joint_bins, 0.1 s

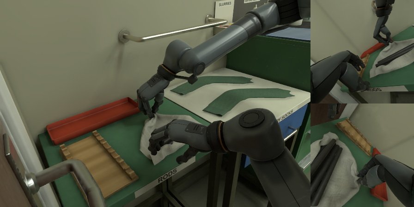R joints 74 34 -90 88 65 -33 5, 611 70 43, 19 -7 -98, 31 95 0, 0, tips 16 39 124, 24 51 125, 6 51 126, -13 49 121. L joints -22 34 -43 131 -54 -68 77, 415 184 61, 45 16 -88, -84 -28 -47, 44, tips 17 -16 124, 26 -77 124, 6 -77 124, -15 -77 121. Torso joints 626. Camera 125 480 425, 66 -58 -48, -69 -72 -7

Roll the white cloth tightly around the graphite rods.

128 128 128 128 128 128 128 10 128 122 130 128 132 128 128 131 129 128 129 128 128 128 128 128 128 128 128 119 128 128 128 128 128 128 128 128 128 128 128 128 128
